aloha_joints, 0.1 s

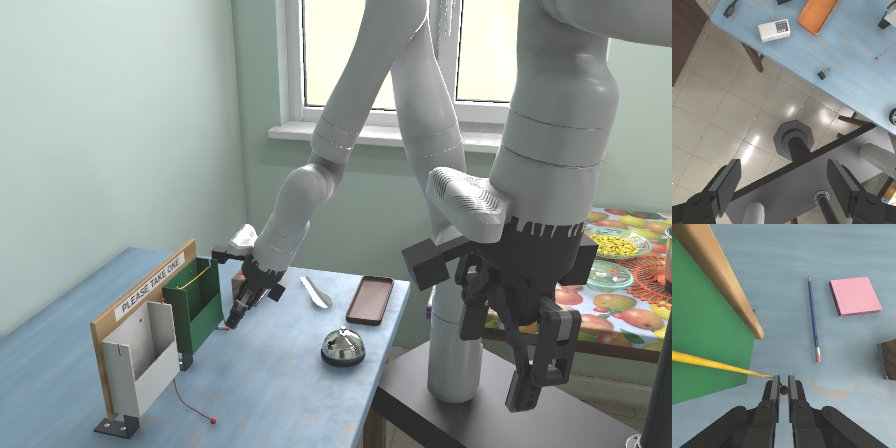R joints -42 17 4 138 -19 -5 13, 339 -630 73, 31 -38 -87, -78 -63 0, 9. L joints 39 23 6 54 -6 97 -9, 454 13 374, 4 -11 -99, -44 -89 8, 85. Camera 836 261 686, -59 -71 -39, -76 64 -1
[0.688, 0.408, 0.101, 0.941, -0.111, 1.694, -0.163, 1.00, -0.739, 0.300, 0.063, 2.406, -0.327, -0.081, 0.235, 0.10]

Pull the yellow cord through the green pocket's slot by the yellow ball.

[0.688, 0.408, 0.100, 0.941, -0.111, 1.694, -0.163, 1.00, -0.738, 0.300, 0.063, 2.406, -0.327, -0.081, 0.235, 0.30]
